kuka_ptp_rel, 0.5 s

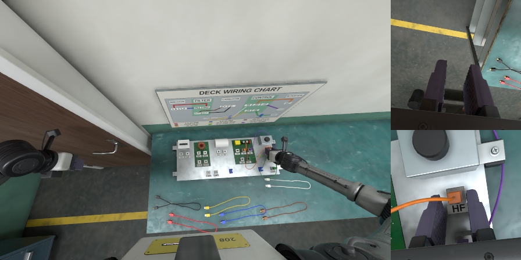R joints 7 71 -61 98 7 -26 74, 358 -474 52, 53 0 -85, -1 -100 0, 28. L joints 57 97 -75 132 81 -74 36, 300 450 338, 0 0 -100, 0 -100 0, 24. Torso joints 608. Base. Head -4 69. Camera 216 -4 851, 36 -2 -93, -6 -100 0

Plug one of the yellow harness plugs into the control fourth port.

R: PTP_REL {A1 -2.11, A2 5.70, A3 1.20, A4 8.46, A5 1.51, A6 -4.11, A7 2.61}
